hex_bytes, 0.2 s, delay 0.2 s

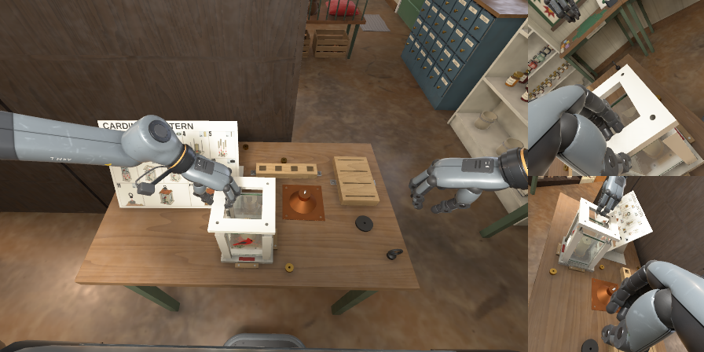R 336 432 255, 0 100 0, -86 1 52, 14, tips 17 31 123, 25 62 124, 6 62 124, -13 40 66. L -112 519 316, 0 100 0, -100 0 3, 25, tips 16 -26 123, 25 -68 124, 6 -68 124, -14 -42 56. Base. Head 1 53. Camera 1600, 0 80 60, 100 0 0

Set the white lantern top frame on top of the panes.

800800800800800800D9580080080080080080080080080080080080080380783480F80D800E32800800800800800800800800800800800800800800800800800
